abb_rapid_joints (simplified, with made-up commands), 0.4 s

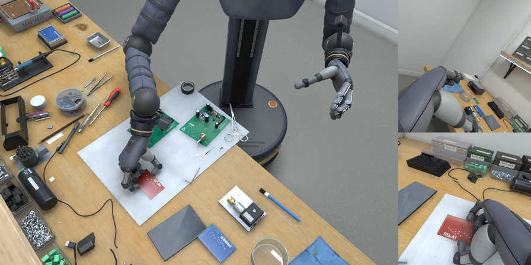R joints 25 32 -18 93 16 -67 72, 644 -316 4, 32 33 -89, 72 -69 0, 28, tips 16 18 107, 16 77 108, 6 45 65, -10 42 57, -22 41 52. L joints -7 16 -10 139 8 -40 82, 485 113 202, 59 -79 -19, -81 -55 -21, 96, tips 15 12 123, 21 -106 124, 4 -106 125, -13 -107 122, -28 -104 102. Torso joints 607. Camera 1020 -161 795, -57 -2 -82, -4 100 1
T_ROB_R: MoveAbsJ [24.5,32.3,-18.0,92.6,15.5,-66.9,72.0], v10, fine, tool0;
T_ROB_R: g_MoveTo 28.0;
T_ROB_R: Set_thumb [15.9,18.0,106.7];
T_ROB_R: Set_index [16.4,77.5,108.3];
T_ROB_R: Set_middle [6.0,44.6,64.8];
T_ROB_R: Set_ring [-10.3,42.2,57.2];
T_ROB_R: Set_little [-21.8,41.4,52.3];
T_ROB_L: MoveAbsJ [-7.3,15.7,-10.4,139.3,7.5,-39.8,81.9], v10, fine, tool0;
T_ROB_L: g_MoveTo 96.0;
T_ROB_L: Set_thumb [15.0,11.9,123.1];
T_ROB_L: Set_index [21.1,-105.6,124.2];
T_ROB_L: Set_middle [4.0,-106.2,125.3];
T_ROB_L: Set_ring [-12.6,-106.9,121.5];
T_ROB_L: Set_little [-28.1,-104.4,102.2];
Set_torso [607.2];

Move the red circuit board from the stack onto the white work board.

T_ROB_R: MoveAbsJ [26.7,33.4,-16.9,95.9,17.6,-72.1,71.2], v100, fine, tool0;
T_ROB_R: g_MoveTo 44.0;
T_ROB_R: Set_thumb [15.9,5.3,122.7];
T_ROB_R: Set_index [15.4,88.1,125.2];
T_ROB_R: Set_middle [6.0,44.6,70.8];
T_ROB_R: Set_ring [-10.3,39.2,61.2];
T_ROB_R: Set_little [-21.8,40.4,56.3];
